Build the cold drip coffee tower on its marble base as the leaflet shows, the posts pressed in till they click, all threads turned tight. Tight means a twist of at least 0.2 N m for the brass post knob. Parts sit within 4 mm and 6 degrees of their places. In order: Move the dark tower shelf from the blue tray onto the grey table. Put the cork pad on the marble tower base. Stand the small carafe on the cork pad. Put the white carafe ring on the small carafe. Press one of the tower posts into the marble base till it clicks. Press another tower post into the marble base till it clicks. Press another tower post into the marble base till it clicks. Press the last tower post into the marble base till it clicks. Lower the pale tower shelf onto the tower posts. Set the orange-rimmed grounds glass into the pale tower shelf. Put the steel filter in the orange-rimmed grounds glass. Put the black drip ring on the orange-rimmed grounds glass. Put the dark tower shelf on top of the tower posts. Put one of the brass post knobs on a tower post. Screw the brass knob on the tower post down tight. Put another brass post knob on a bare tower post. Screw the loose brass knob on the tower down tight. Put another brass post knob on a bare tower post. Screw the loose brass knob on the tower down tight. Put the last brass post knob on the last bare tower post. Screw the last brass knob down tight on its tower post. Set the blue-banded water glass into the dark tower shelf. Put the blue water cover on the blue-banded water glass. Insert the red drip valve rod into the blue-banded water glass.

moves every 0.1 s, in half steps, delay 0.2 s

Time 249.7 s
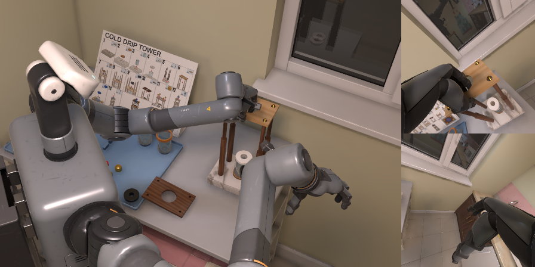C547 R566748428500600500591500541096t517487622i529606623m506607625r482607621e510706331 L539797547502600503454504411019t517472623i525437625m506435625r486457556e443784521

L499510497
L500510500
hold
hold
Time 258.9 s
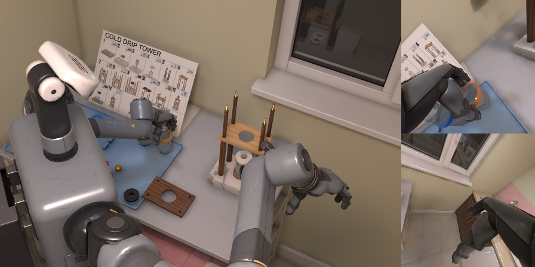C547 R566748428500600500591500541096t517487622i529606623m506607625r482607621e510707331 L473864588499600501448500414073t517498624i528409624m506409625r487460567e389786521

Lt500489500i499513500m500512500
Lt500490500i500503500m500512500
Lt501499500m500500499
Lt501492500i500503500m500501499r500499498
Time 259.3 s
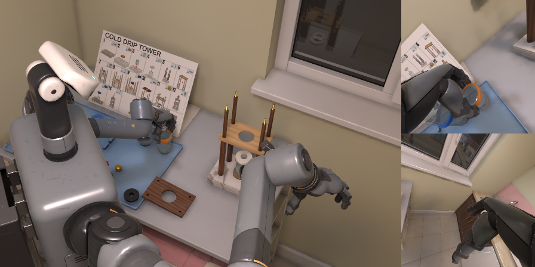C547 R566748428500600500591500541096t517487622i529606623m506607625r482607621e510707332 L473864588499600501449500414054t516491624i527419625m506420625r487460567e389786521

Lt501486499i499507500m500504498r500500497
Lt501485499m500506499
L500494500t501484498i499510499m500508498r500500497
L499486502t501484498m500509499r500500497
L499468502
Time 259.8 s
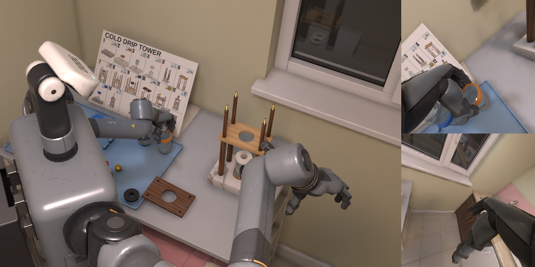C547 R566748428500600500591500541096t517487622i529606623m506607625r482607621e510707332 L473863588499600501449500414053t517489624i527419625m506419624r487460563e388786521

L501450498r500500497
L501432492500502500500e474472515
L504422484e472470517
L511426468r500499498e477480510
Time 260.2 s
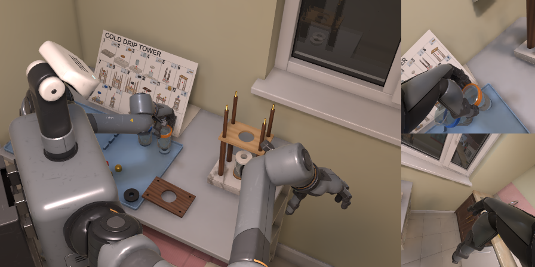C547 R566748428500600500591500541096t517487622i529606623m506607625r482607621e510706332 L473853587499600501448500415052t517489624i527420625m506420625r487460560e384782523

L518434451
L525444433
L533454419r500499498
L534460410499502502500
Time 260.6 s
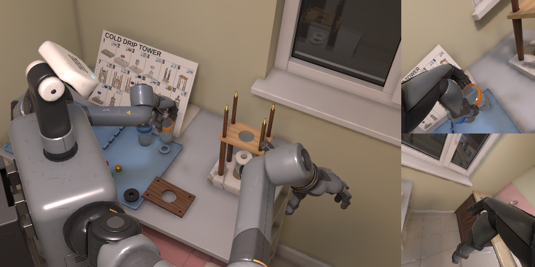C547 R566748428500600500591500541096t517487622i529606623m506607625r482607621e510707332 L478838575499600501448500415052t517489624i527420625m506420625r487459558e380780523

L535460409
L535460409498502499500e516514492
L538462412e524516495
L544460419e538520498
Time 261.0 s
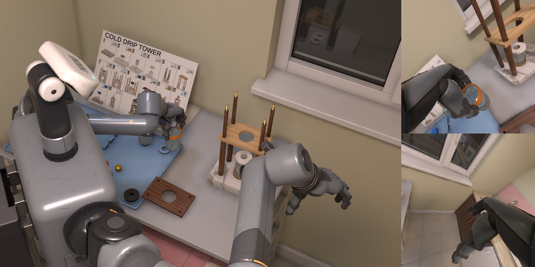C547 R566748428500600500591500541096t517487622i529606623m506607625r482607621e510707332 L485829555499600501447500415052t516489624i527420625m506420625r487458556e382783520

L551460428499502502500
L564458440
L575456453500502500500
L584456463
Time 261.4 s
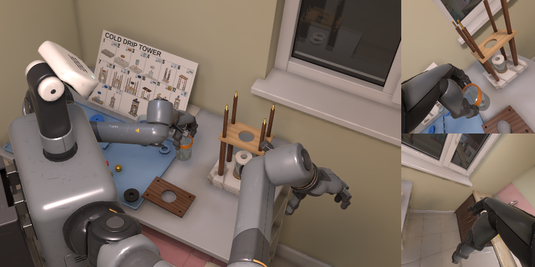C547 R566748428500600500591500541096t517487622i529606623m506607625r482607621e510707332 L496821541499600501446500416052t517489624i527420625m506420625r487458556e393788520

L589454467498502499500
L590454470
L589456474
L581462488500496500500
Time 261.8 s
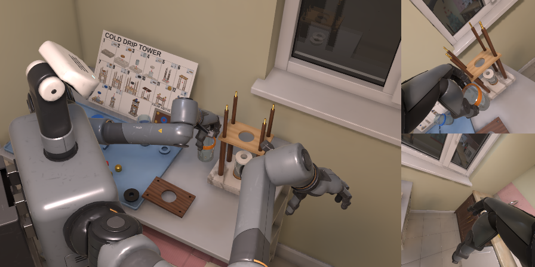C547 R566748428500600500591500541096t517487622i529606623m506607625r482607621e510707332 L515812534499600500446500416052t517489624i527420625m506420625r487458556e416791521

L572468503500490500500e585482502
L559478524500484500500e571478505
L549486544500478500500
L542494562499478497500
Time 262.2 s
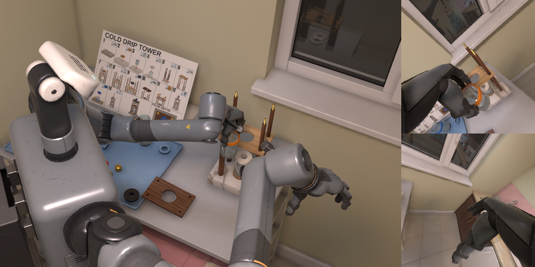C547 R566748428500600500591500541096t517487622i529606623m506607625r482607621e510707331 L532805536498600500454499411052t517489624i527420625m506420625r487458556e435787521

L538498572501480498500
L533500567501486498500
L529498557501492498500
L518498540
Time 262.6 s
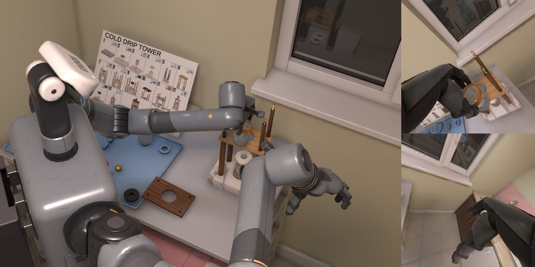C547 R566748428500600500591500541096t517487622i529606623m506607625r482607621e510707332 L540804549499600500465499406052t517489624i527420625m506420625r487458556e445782522

L510498523
hold
L499498502
hold
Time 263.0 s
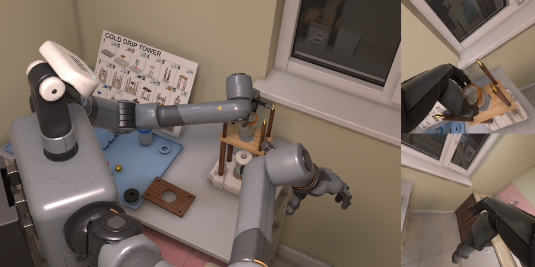C547 R566748428500600500591500541096t517487622i529606623m506607625r482607621e510707331 L542804555499600500466500406052t517489624i527420625m506420625r487458556e447780524

hold
L500500500
L501504503
L503508503
L503508503500498500500
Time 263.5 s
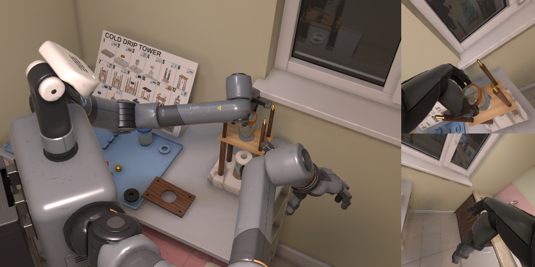C547 R566748428500600500591500541096t517487622i529606623m506607625r482607621e510707331 L543805555499600500466500406052t517489624i527420625m506420625r487458556e447780524

L503508503
L503508503
L502510501
L500510500
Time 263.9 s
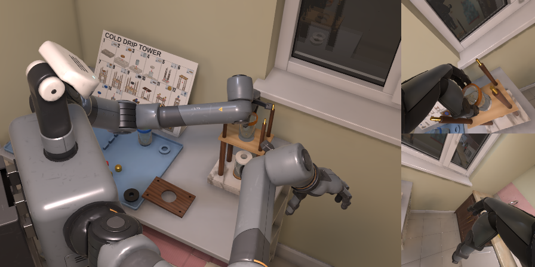C547 R566748428500600500591500541096t517487622i529606623m506607625r482607621e510707331 L543807556499600500467500406052t517489624i527420625m506420625r487458556e448780523

L500510500
L500510500
hold
hold
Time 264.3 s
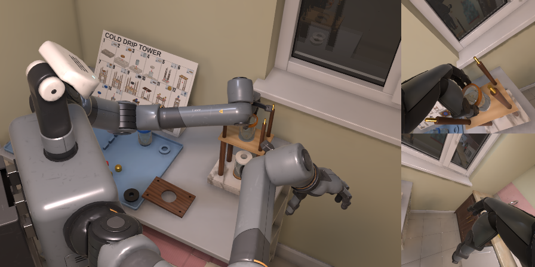C547 R566748428500600500591500541096t517487622i529606623m506607625r482607621e510707331 L543810556499600500467500405052t517489624i527420625m506420625r487458556e447781523

L498500499
L498506499
L500516500
L500530500
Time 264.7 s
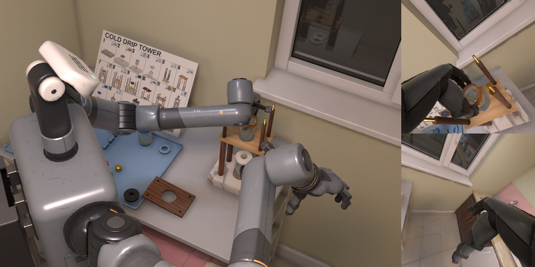C547 R566748428500600500591500541096t517487622i529606623m506607625r482607621e510707331 L543810556499600500467500406052t517489624i527420625m506420625r487458556e447781523

L498542499
L499546497498500499500
L501544498e494504498
L500534500
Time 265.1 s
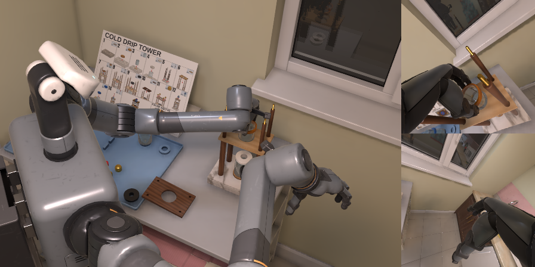C547 R566748428500600500591500541096t517487622i529606623m506607625r482607621e510707331 L543819556499600499467499406052t517489624i527420625m506420625r487458556e446783521

L498522499
hold
L500502500
hold
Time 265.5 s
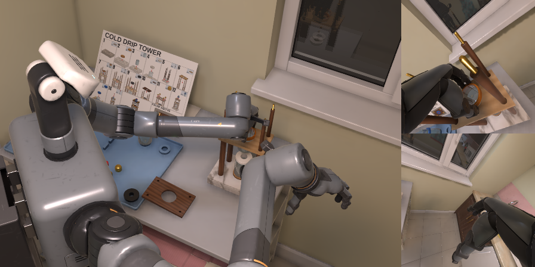C547 R566748428500600500591500541096t517487622i529606623m506607625r482607621e510706331 L543824556500600499467499406052t516489624i527420625m506420625r487458556e445783521

hold
hold
L498502499
L497508501
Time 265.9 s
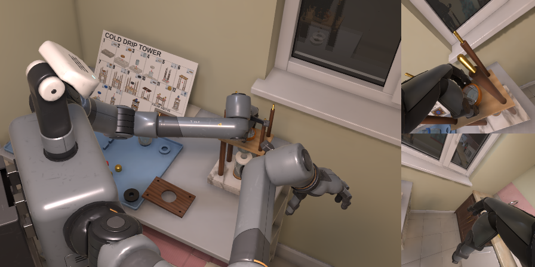C547 R566748428500600500591500541096t517487622i529606623m506607625r482607621e510706331 L543824556500600499467499406052t516489624i527420625m506420625r487458556e445783521

L497510501
L500506500
hold
hold
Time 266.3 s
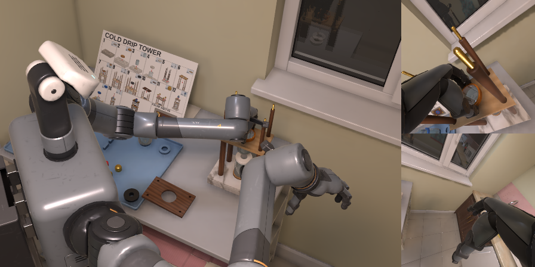C547 R566748428500600500591500541096t517487622i529606623m506607625r482607621e510706331 L543826556499600499467499405052t516489624i527420625m506420625r487458556e445783521

Lt501491499i500505499m500504499
Lt500499500i500501500m500501500
Lt500501500i500499500m500499500
Lt500501500i500498500m500498500
Lt500501500i500497500m500497500
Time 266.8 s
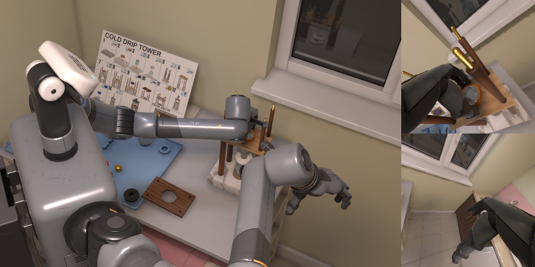C547 R566748428500600500591500541096t517487622i529606623m506607625r482607621e510706331 L543826556500600499467499405055t516491623i527419625m506420625r487458556e445783521

Lt500502500i500497500m500497500
Lt500507500i501492500m500489500r500501503
Lt500508500i501491500m500486500r500502506
Lt500505500m500486500r500501508
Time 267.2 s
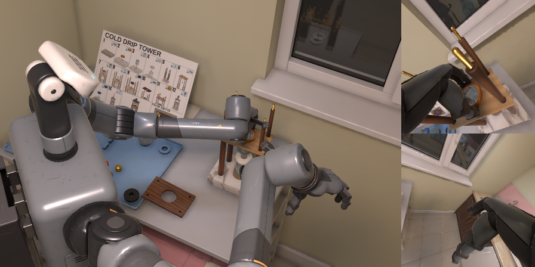C547 R566748428500600500591500541096t517487622i529606623m506607625r482607621e510706331 L543826556500600499467499406062t516494624i527415625m506416625r487458557e445783521

Lr500501506
L499498502r500500504
L499492502r500500503
L500478500m500503500
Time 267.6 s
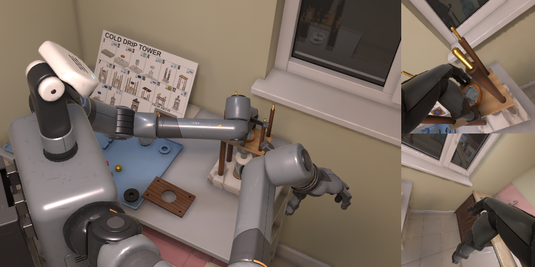C547 R566748428500600500591500541096t517487622i529606623m506607625r482607621e510706331 L543826556499600499467499406077t516499624i528408625m506403625r487460565e445783521

L500458500m500505500
L495444496m500505500
L491436485
L486440471
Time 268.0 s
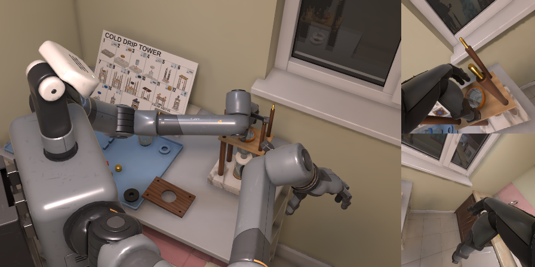C547 R566748428500600500591500541096t517487622i529606623m506607625r482607621e510706331 L543816555500600499467499406075t516499624i528408625m506407625r487460567e445782522

L478454454499504502500
L468472440499510502500e475514498
L462488428500516500500
L462498428500522500500
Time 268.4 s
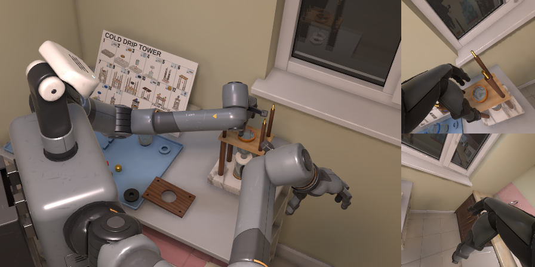C547 R566748428500600500591500541096t517487622i529606623m506607625r482607621e510706331 L538807546500600499464499407074t516499624i528408625m506408625r487460567e442784522

L467500437499524502500
L477500452499522502500
L485502468499516502500
L492502482499510502500
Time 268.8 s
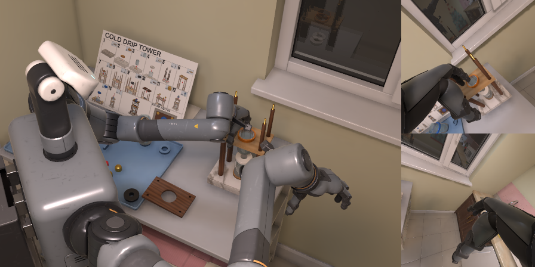C547 R566748428500600500591500541096t517487622i529606623m506607625r482607621e510706332 L531807532500600500449500414074t516499624i528408625m506408625r487460567e434788520

hold
L498500499
hold
hold
L500500500m500501500
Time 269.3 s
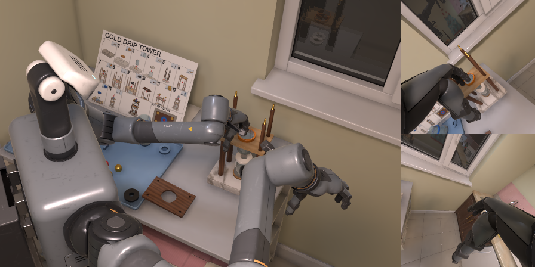C547 R566748428500600500591500541096t517487622i529606623m506607625r482607621e510706332 L530807530499600499445499416074t516499624i528408625m506408625r487460567e432789520

Lt500503500i500497500m500511499
Lt501508500i501492500m500534484
Lt501512499i501489499m500542466
Lt501511498i501490499m500535454
hold
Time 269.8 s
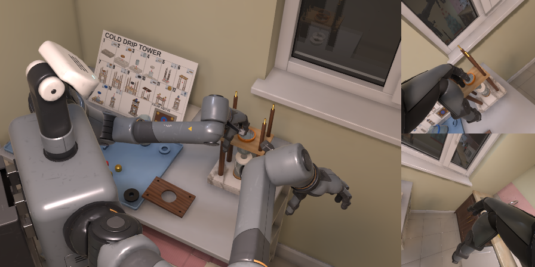C547 R566748428500600500591500541096t517487622i529606623m506607625r482607621e510706331 L530807530499600499445499416070t517506623i528400625m506440609r487460567e433789520

Lm500505484
Lm500501495
hold
hold
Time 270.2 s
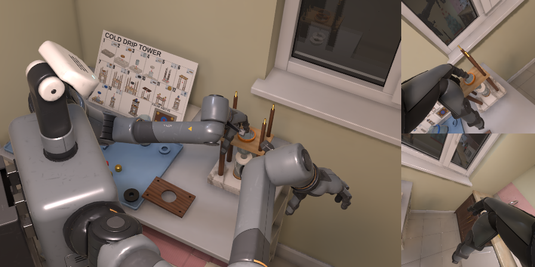C547 R566748428500600500591500541096t517487622i529606623m506607625r482607621e510706331 L530807530499600499445499416071t517513622i529394624m506456576r487460567e433789520

L490498504t500488502i500505501
L478496512t500482502i499511501
L459492522t500483501i499511501
L440488532t500487500i499512500
L421484541t500488500i499512500e425498519
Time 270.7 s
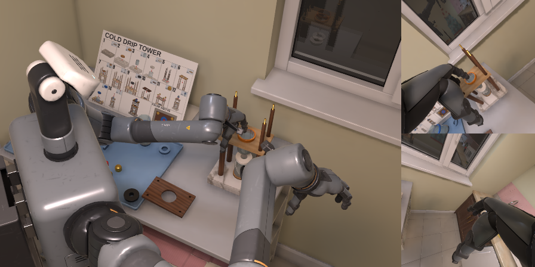C547 R566748428500600500591500541096t517487622i529606623m506607625r482607621e510706331 L527807532499600499445499416054t517500624i528403625m506456575r487460567e428789521

L410482545t500486500i499512500e414494519
L405482548t500484500i499512500
L407486548500498500500i499512500
L409494547502492501500i499512500
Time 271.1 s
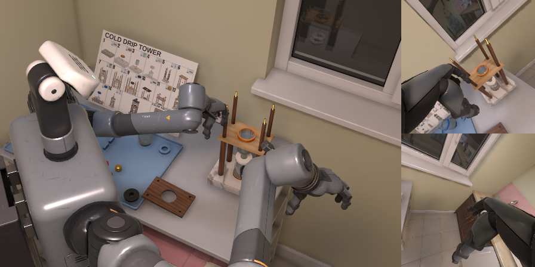C547 R566748428500600500591500541096t517487622i529606623m506607625r482607621e510706331 L510803540499600499445499416031t517484624i527417625m506456575r487460567e410788524

L410504545501488503500t500503500i500502500
L410518545499480502500t500496499i499507499m500500498r500500498
L412532546500472500500t500499500i500504500m500500499r500501500
L415542545502468501500t500497499i500506499r500500499e433494464
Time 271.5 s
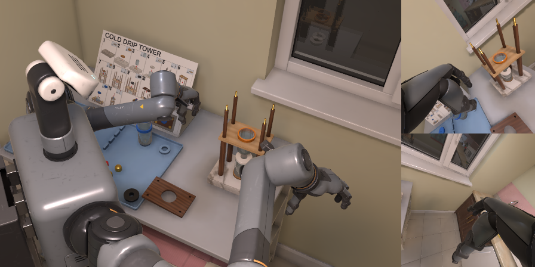C547 R566748428500600500591500541096t517487622i529606623m506607625r482607621e510706331 L489802551499600499451499413019t517478624i526427625m506456575r487460567e391787520

L413548544502466501500t500501500i500500501m500500501r500500501e440492462
L415548545502464501500t500497500i500503500e448496459
L415548543502464501500t500492499i499508498m500500498r500500498e457496457
L414548542502464501500t499500501i500499500m500500501r500500501e464496457
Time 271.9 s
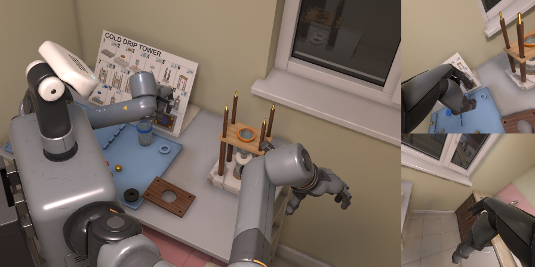C547 R566748428500600500591500541096t517487622i529606623m506607625r482607621e510707332 L468813562500600500477500403014t517475623i525432625m506456575r487460566e378786512

L414548542500464500500m500500501r500500501e468498461
L413548544500464500500t500505501i501495501e476498464
L415548545502464501500e482500469
L415548543502464501500e487500473
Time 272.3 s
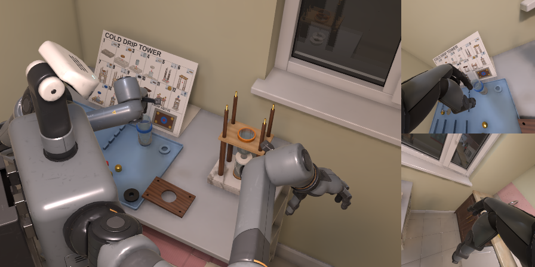C547 R566748428500600500591500541096t517487622i529606623m506607625r482607621e510707331 L451822570500600500500500400013t517474624i525432625m506456575r487460567e371785503

L414548542502464501500
L415546543502466501500
L414548542500466500500
L415548543500470500500
